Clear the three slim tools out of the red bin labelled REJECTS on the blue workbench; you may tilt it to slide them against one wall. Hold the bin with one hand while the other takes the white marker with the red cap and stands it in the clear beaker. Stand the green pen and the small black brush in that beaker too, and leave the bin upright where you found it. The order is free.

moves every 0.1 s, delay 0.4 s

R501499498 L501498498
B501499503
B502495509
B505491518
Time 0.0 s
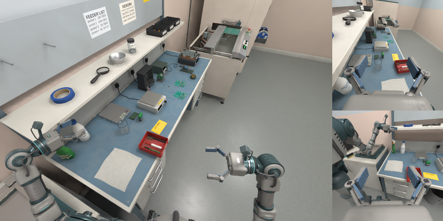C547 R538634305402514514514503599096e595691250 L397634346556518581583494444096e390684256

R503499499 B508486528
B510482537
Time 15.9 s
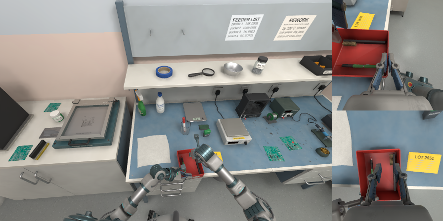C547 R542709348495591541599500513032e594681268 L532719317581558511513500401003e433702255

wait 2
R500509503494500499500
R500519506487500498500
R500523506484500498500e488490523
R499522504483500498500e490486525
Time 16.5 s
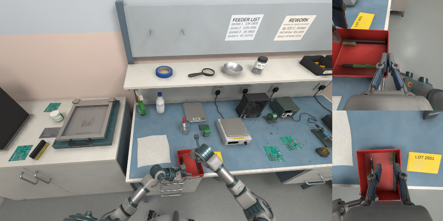C547 R541709348495591541599500513032e594681268 L532719317581558511513500401003e433702255

R500518502485500498500e489488521
R499513501489500498500
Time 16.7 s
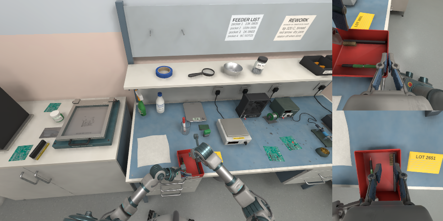C547 R542712349495594535599500513032e593681270 L532719318581558511514500401003e433702255

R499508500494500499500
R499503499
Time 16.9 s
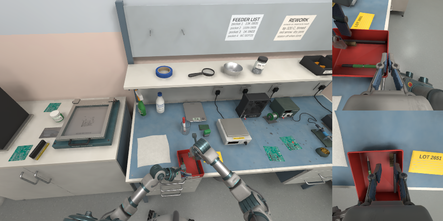C547 R542717350497597523599500513032e590679274 L532719317581557511513500401003e433702255

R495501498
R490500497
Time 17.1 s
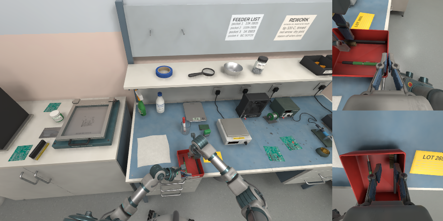C547 R542722351498599512599500513032e588676278 L532719317581558511513500401003e433702255

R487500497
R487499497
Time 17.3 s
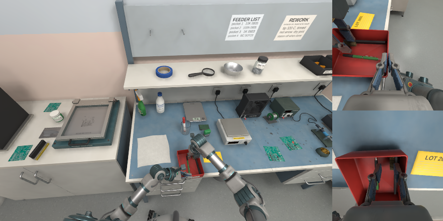C547 R542723351499600508599500513032e586676280 L532719317581558511513500401003e433702255

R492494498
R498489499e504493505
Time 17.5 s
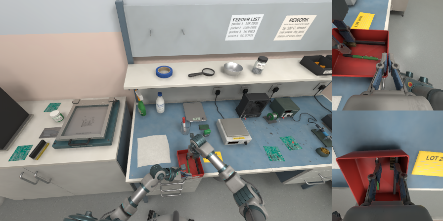C547 R540723351499600508599500513032e586676281 L532719317581558511513500401003e433702255

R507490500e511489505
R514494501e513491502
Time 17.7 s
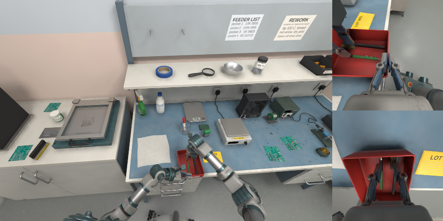C547 R537723351499600508599500513032e584676281 L532719317581558511514500401003e433702255

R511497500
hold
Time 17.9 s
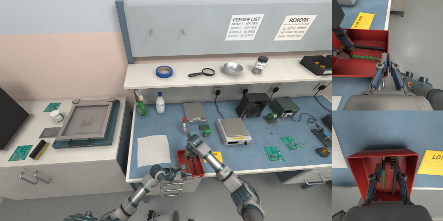C547 R536722350499600508599500513032e583676281 L532719317581557511513500401003e434702255

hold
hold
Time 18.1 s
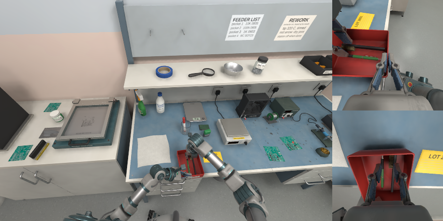C547 R538721351499600509599500513032e586674282 L532719317581557511513500401003e434702255

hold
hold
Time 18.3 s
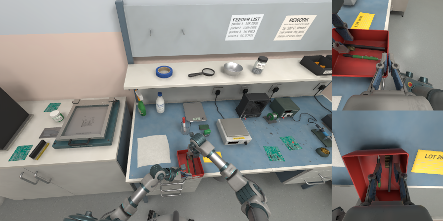C547 R540720351499600509599500513032e588673282 L532719317581558511514500401003e433702255

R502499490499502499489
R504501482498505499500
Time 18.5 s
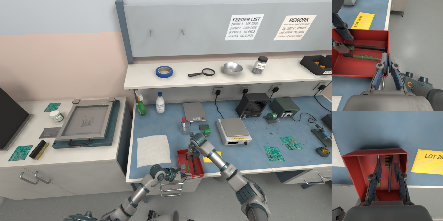C547 R540720351499600509599500513032e588673282 L532719317581557511513500401003e433702255

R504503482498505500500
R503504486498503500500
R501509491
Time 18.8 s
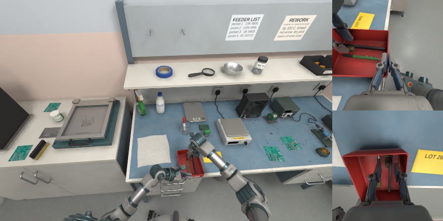C547 R540720351499600509599500513032e588673282 L532719317581558511513500401003e433702255

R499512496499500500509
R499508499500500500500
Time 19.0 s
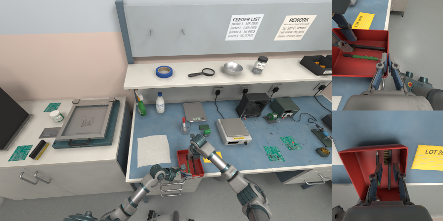C547 R541721347500600507600500510022e589674280 L532719317581557511513500401003e433702255

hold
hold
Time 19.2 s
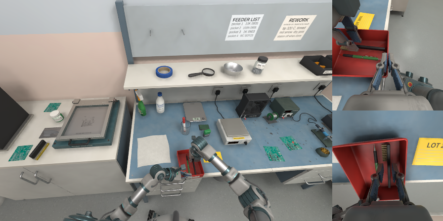C547 R542722344500600506600500507021e591675279 L532719317581558511513500401003e433702255

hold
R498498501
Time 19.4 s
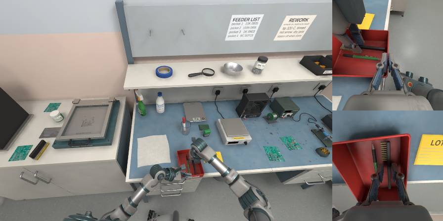C547 R542725343500600505600500507022e590676278 L532719317581558511513500401003e433702255

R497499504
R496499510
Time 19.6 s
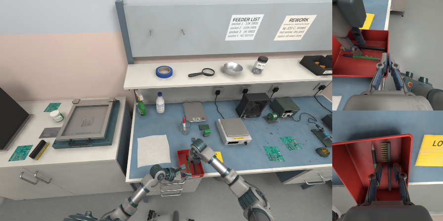C547 R542726344500600505600500507030e590676277 L532719317581558511513500401003e433702255

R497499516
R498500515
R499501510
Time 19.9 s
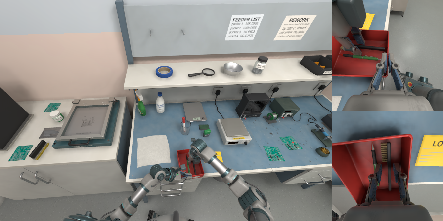C547 R541726344500600505600500507030e590676278 L532719317581558511513500401003e433702255

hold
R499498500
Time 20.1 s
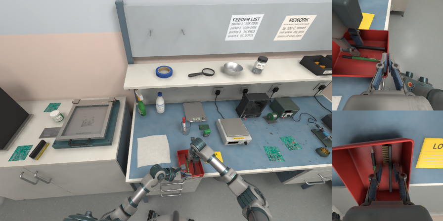C547 R541726346500600505600500507030e588676279 L532719317581558511513500401003e433702255

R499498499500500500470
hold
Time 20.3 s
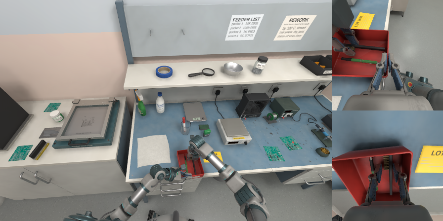C547 R540726350500600505600500507030e586674281 L532719317581557511513500401003e433702255

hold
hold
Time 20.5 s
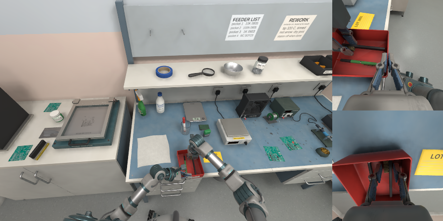C547 R540727351500600505600500507030e586674282 L532719317581558511513500401003e433702255

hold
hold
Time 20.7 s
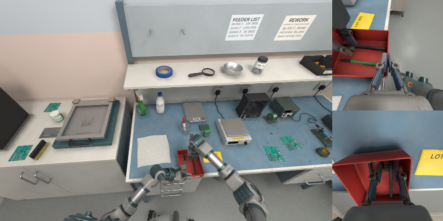C547 R540726351500600505600500507027e585674282 L532719317581558511513500401003e433702255

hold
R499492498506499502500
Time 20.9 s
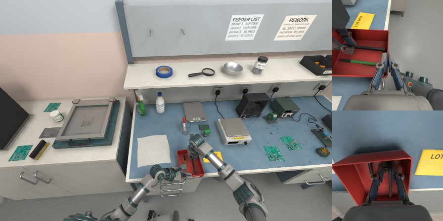C547 R540726351500600505600500507020e585674282 L532719317581558511513500401003e433702255

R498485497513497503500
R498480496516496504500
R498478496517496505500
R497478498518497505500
